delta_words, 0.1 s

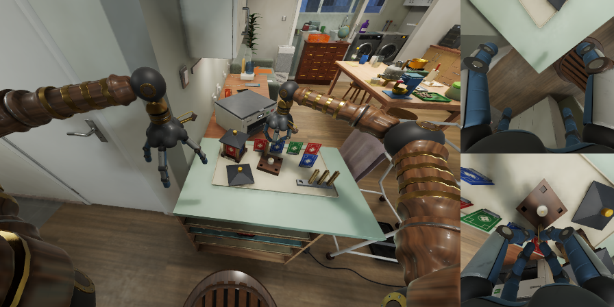R 249 558 664, -1 100 2, -93 -2 37, 21, tips 0 -21 177, 19 0 177, 0 20 177, -20 0 176. L -209 437 405, 0 100 0, 100 0 -5, 195, tips 0 110 179, 110 0 179, 0 -110 179, -110 0 179. Base. Camera 733, 0 71 71, 100 0 0

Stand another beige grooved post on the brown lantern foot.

R right 36 up 7 near 33 tipnear 1 ccw 3 close 8t500505498i493500497m500492497r507500497 L right 1 tipaway 0 B500500500
